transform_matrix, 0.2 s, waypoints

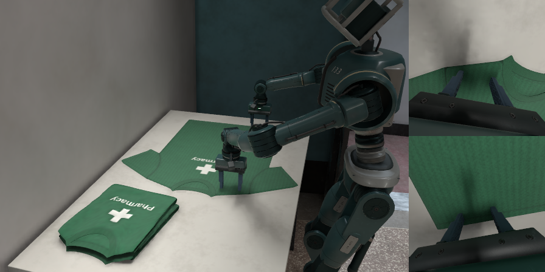R 408 -521 821, -1 0 -100, 100 -6 -1, 61. L 458 89 824, -1 0 -100, 100 -7 -1, 60. Base. Camera 256 1462 1658, 20 -89 -41, -98 -21 -1
right matrix: 0.064 0.998 -0.009 0.408 0.998 -0.064 -0.004 -0.521 -0.004 -0.009 -1.000 0.821; gripper: 0.061
left matrix: 0.073 0.997 -0.007 0.458 0.997 -0.073 0.003 0.089 0.003 -0.007 -1.000 0.824; gripper: 0.060
base: 0.000 0.000 0.000

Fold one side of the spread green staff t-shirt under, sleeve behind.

right matrix: 0.062 0.998 -0.009 0.408 0.998 -0.062 -0.004 -0.523 -0.005 -0.008 -1.000 0.814
left matrix: 0.073 0.997 -0.006 0.457 0.997 -0.073 0.003 0.089 0.002 -0.006 -1.000 0.817
